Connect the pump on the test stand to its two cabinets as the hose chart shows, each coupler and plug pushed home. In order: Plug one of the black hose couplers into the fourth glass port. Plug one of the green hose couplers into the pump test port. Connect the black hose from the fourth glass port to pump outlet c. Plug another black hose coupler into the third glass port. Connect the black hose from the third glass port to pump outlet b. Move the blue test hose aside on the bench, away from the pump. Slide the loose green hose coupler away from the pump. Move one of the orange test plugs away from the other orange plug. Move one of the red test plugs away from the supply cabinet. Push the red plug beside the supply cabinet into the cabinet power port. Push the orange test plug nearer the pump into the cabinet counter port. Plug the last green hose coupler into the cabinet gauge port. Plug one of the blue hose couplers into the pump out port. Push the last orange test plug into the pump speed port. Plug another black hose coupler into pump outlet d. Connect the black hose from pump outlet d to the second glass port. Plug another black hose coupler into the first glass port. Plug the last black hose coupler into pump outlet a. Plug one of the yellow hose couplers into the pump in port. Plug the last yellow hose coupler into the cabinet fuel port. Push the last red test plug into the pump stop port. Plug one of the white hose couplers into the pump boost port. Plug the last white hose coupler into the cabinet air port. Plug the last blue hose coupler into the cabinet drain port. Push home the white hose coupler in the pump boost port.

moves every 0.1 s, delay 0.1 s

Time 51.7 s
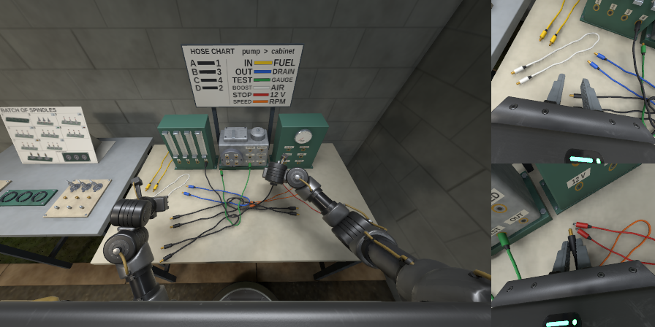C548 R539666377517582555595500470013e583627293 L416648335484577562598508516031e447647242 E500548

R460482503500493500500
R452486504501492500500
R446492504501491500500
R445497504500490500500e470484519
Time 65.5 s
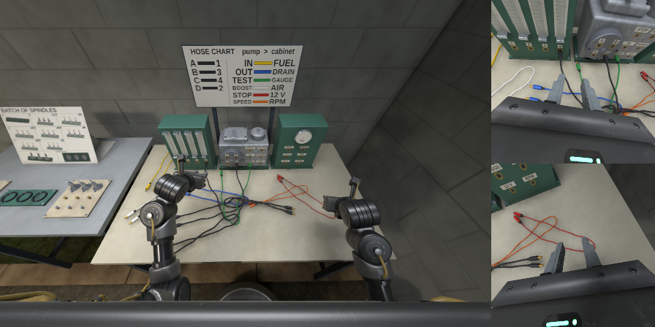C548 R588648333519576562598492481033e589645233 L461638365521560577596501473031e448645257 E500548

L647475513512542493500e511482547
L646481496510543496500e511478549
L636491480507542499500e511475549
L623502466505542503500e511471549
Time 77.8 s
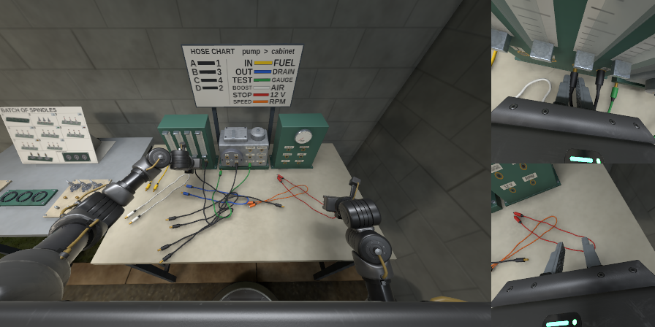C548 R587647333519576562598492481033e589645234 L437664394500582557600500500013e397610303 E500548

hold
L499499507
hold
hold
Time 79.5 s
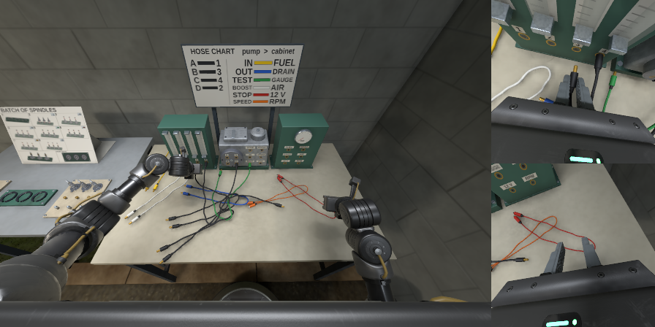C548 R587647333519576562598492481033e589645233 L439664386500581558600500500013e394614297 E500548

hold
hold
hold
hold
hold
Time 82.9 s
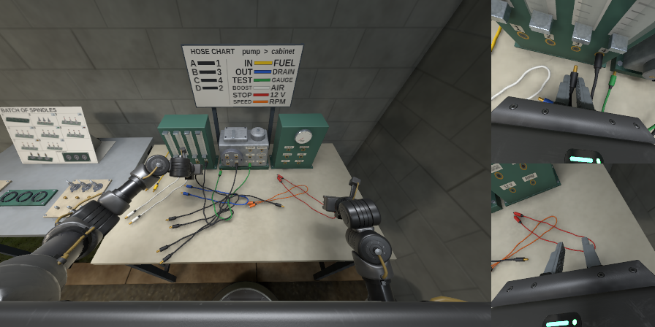C548 R587647333519576562598492481033e589645233 L439664386500581559600500500013e394614297 E500548

L498499506
L497499511
L497499513
L498499514
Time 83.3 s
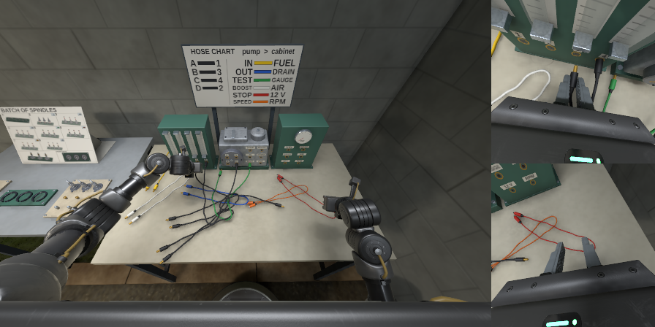C548 R587647333519576562598492481033e589645233 L438664389500581559600500500013e394613299 E500548

L498499513
L499499511
L499500509
L499500507
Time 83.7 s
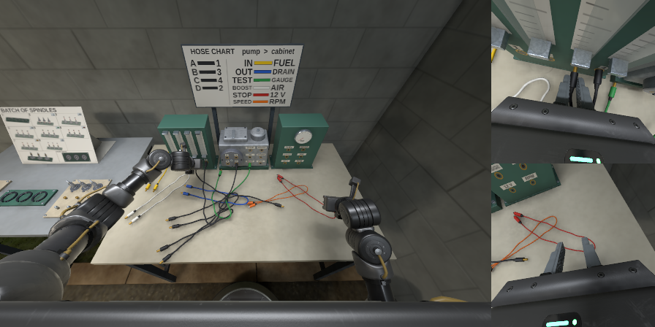C548 R587648333519576562598492481033e589645233 L438664394500581559600500500013e396611301 E500548

L500500506
L501500505
hold
hold
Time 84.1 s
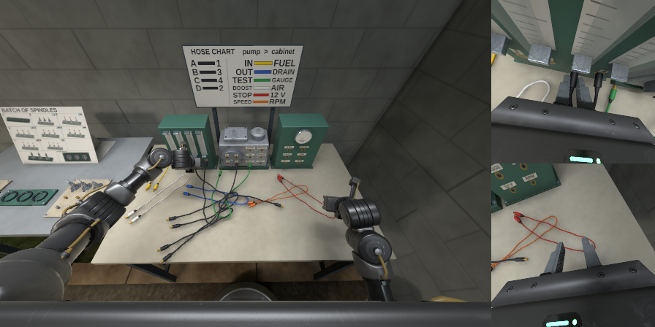C548 R588647333519576562598492481033e589645234 L438664396500581558600500500013e397611303 E500548

hold
L501500506501500500500
L501500509502500500500
L501501513503500500500
L501501517
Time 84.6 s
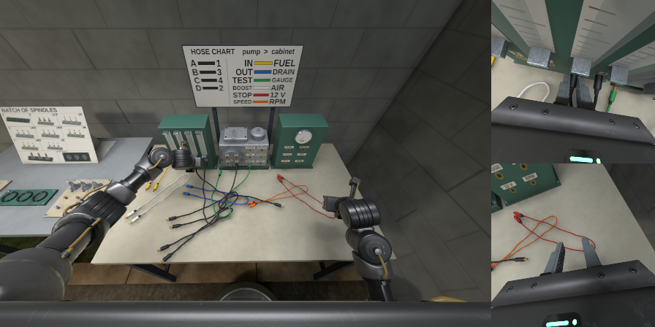C548 R588647333519576562598492481033e589645234 L438664397499581559600501501013e398610304 E500548

L500500517503501499500
L501500511
L501500507501500499500
L501500502500500500500
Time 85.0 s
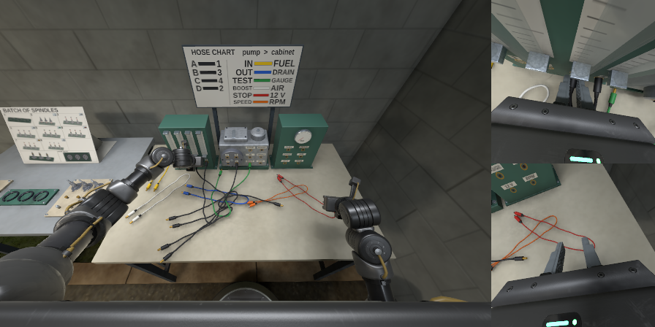C548 R587647334519576562598492481033e589645235 L438664399500580559600500500013e399610305 E500548

L501500499500500500500
L501500497
hold
hold
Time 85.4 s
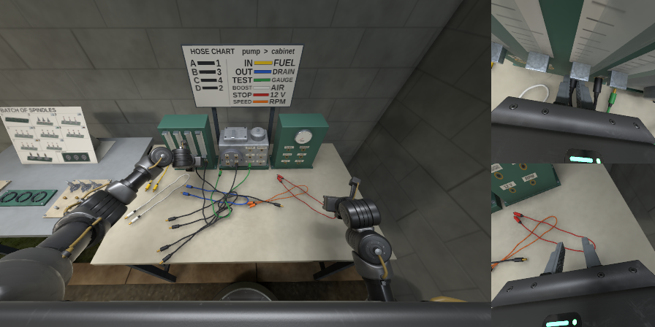C548 R588648333519577562598492481033e589645233 L437664397499581559600500501013e398610303 E500548

L502500499499500500512
L502499499
L501493495e496497500
L501484488
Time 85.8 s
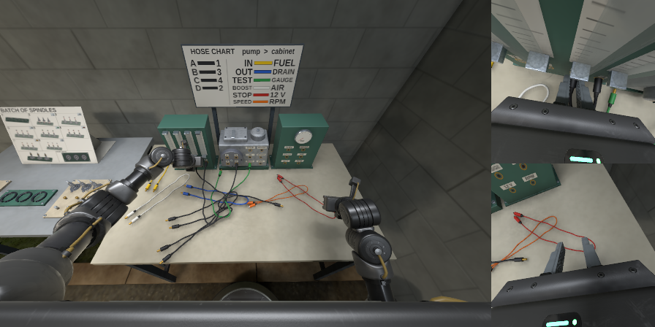C548 R588647333519576562598492481033e589645233 L438664397499581558600501501014e399610304 E500548

L500473481
L500468476
L499471478
L500479483
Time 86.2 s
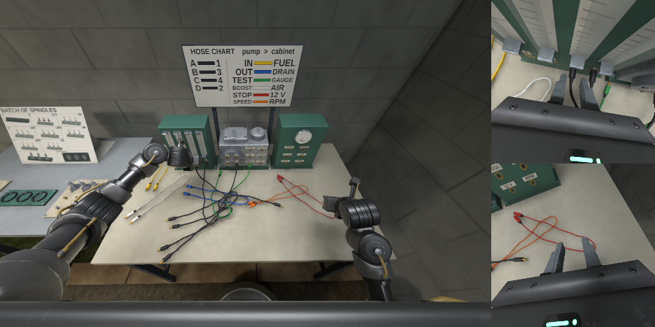C548 R588648333519576562598492481033e589645233 L438655391499581559600500501025e396610302 E500548

L501489491
hold
L500499500
hold
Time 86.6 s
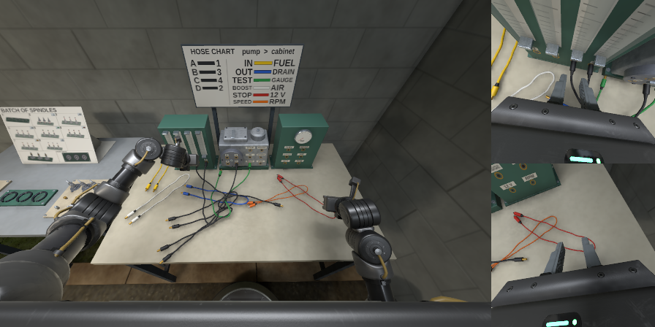C548 R587648333518576562598492481033e589645233 L438649386499581559600500501025e395610302 E500548

hold
L504501498500502500500
L509501497500505500500
L517502494500509500500
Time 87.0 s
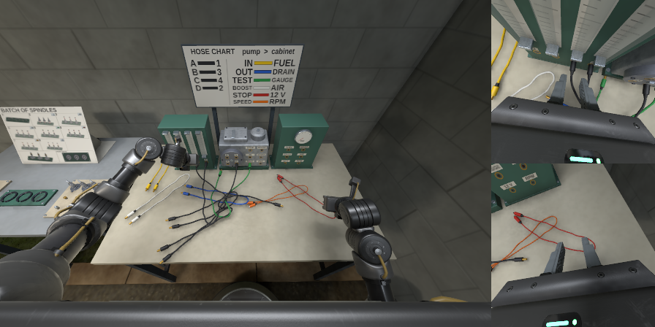C548 R588648333519576562598492481033e589645233 L438649386500581558600500500025e395610302 E500548

L524502492500513500500
L530503489500516500500e501501500
L535503488500518499500
L537504487500519499500
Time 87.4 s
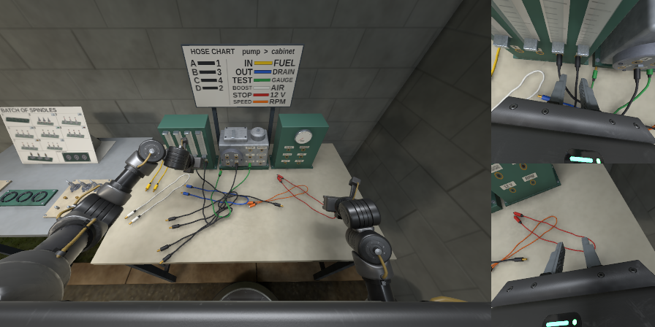C548 R588648333519576562598492481033e589645233 L447650383509581558599500484025e396611302 E500548

L538504486500520500503
L538504486500520500500
L538504486499519500500
L537504486499519500500
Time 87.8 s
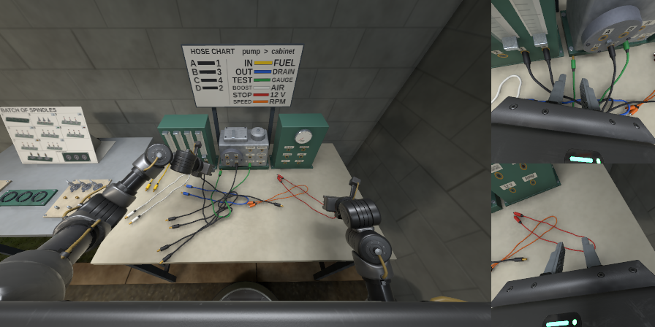C548 R588647333519576562598492481033e589645233 L462651378524581553591501458028e399612302 E500548

L536504486500519500500
L537504485500520499500
L537504485500520499500
L537503485500520500500
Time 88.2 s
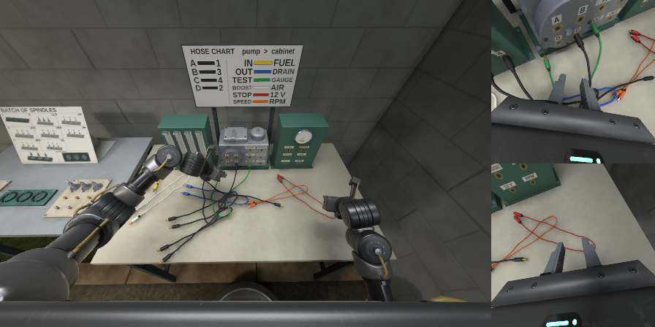C548 R587647333519576562598492481033e589645233 L477653372537581544576500435028e404613304 E500548

L537504485500520500500
L537504485499519500500
L536504485499519500503
L536503485500519500500
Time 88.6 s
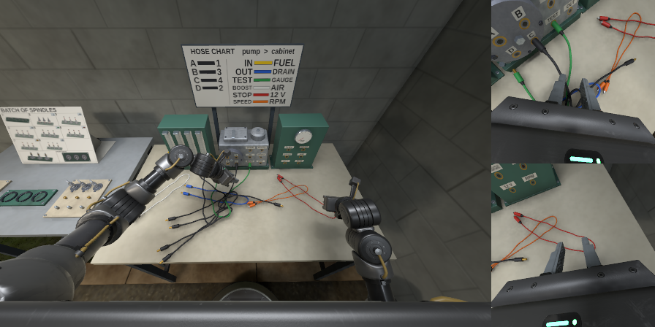C548 R587647333519576562598492481033e589645233 L492655366548582532556500417028e411613307 E500548

L535503485500519500500
L536504484500520500500
L535504485500520500500
L536504484500520500500
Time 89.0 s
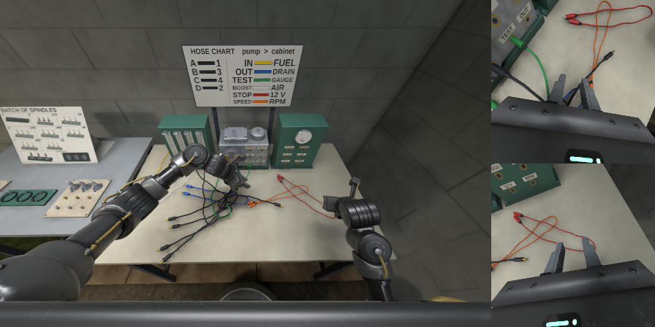C548 R588647333519576562598492481033e589645233 L506656359555582518531500405028e420611311 E500548

L535504484500519500500
L534506484500519500500
L533509485500519500500
L532512486500520500500
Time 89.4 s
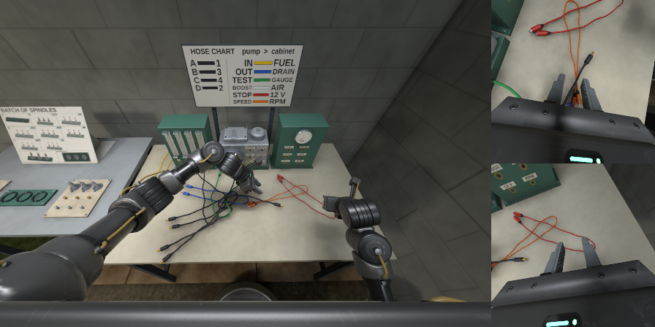C548 R587647333519576562598492481033e589645233 L520659353557582503505500400031e432608315 E500548

L530514486499519500500
L527515487500517500500
L523513488500515500500
L516509492500511500500
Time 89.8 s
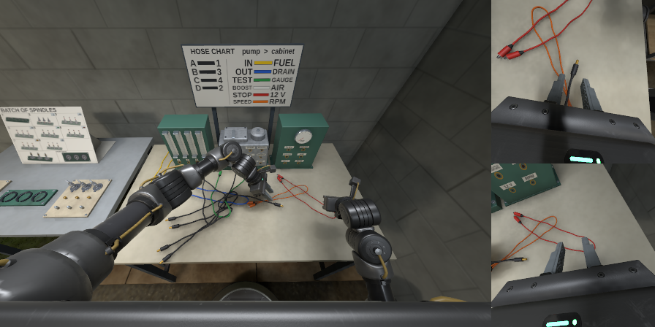C548 R587647333519576562598492481033e589645233 L532664347556582487478500402031e447603317 E500548

L509505495500506500500
L504503498500503500500
hold
hold
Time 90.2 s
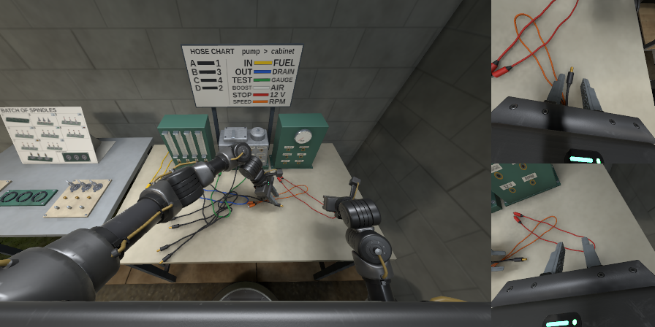C548 R587647333518576562598492481033e588645233 L537667345554582481467500405031e456599318 E500548

hold
L500500500
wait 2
L501504500
L502510499
L504516499
